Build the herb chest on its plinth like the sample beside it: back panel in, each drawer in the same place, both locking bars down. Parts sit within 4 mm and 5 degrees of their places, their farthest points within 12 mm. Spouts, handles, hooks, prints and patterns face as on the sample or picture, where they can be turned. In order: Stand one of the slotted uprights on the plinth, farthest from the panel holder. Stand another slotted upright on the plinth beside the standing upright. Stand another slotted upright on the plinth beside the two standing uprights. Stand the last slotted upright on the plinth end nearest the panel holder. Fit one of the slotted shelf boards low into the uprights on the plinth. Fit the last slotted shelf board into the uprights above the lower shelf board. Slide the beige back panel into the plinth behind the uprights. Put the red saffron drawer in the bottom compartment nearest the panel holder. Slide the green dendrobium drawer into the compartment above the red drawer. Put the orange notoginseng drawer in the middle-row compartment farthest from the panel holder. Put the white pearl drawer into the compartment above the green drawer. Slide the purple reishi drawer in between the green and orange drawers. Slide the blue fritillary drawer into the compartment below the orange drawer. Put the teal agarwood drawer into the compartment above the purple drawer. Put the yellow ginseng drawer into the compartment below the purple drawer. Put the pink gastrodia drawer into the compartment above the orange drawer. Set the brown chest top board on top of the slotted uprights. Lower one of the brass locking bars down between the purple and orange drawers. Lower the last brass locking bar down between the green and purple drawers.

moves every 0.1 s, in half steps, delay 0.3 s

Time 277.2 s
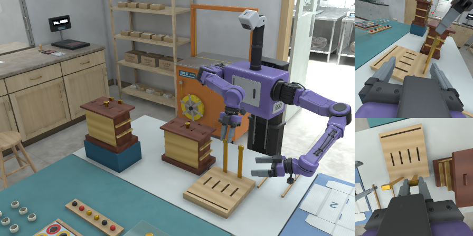C527 R556698588481595474421500561025e539649682 L583712555410524536538501593094e686670593

hold
hold
hold
R499482507e493498504
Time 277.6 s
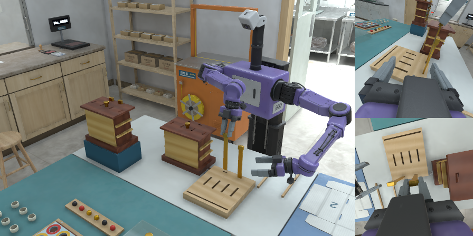C527 R556691588480595474421500561025e541645682 L583712555410524536538501593094e686670593

R498460517
R492430531
R488406547498500501500
R487390557e470442543
R488382563e472442546
